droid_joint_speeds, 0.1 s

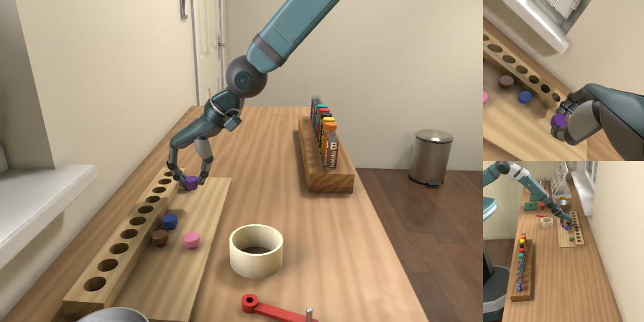R joints -18 49 89 5 0, 682 221 74, 0 0 -100, 95 32 0, 22, tips 16 29 124, 24 66 125, 7 65 125. Torso joints 687. Base. Camera 257 750 394, 46 -80 -39, -87 -50 -1

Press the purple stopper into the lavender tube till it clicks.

[0.28, -0.38, 0.46, -0.09, -0.01, 0.93, 0.000, 0.000, 0.000, 0.000, 0.000, 0.000, 0.000, 0.000, 0.000, 0.000, 0.000, 0.000, 0.00]
